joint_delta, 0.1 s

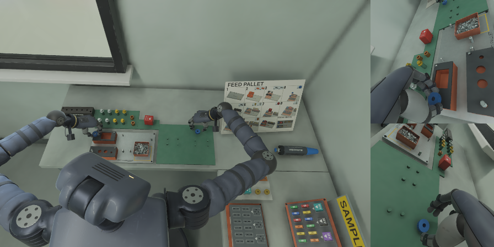R joints 66 66 -76 84 114 -59 -62, 533 -339 46, 0 0 -100, 38 93 0, 40, tips 15 19 125, 24 75 126, 6 75 126, -10 40 66, -21 39 60. L joints 79 56 -91 98 99 -47 -28, 536 197 65, 0 1 -100, -44 90 1, 18, tips 17 -31 124, 24 -63 125, 5 -64 125, -10 -43 56, -22 -42 51. Torso joints 679. Camera -82 -153 1062, 54 -10 -84, -11 -99 5

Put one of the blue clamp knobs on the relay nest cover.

R499498500497501501498501t500500500i500500500m501500500r500500500l501500500 L451449581394623357203485t500471488i498512496m500516492r500500500l501501501 T501
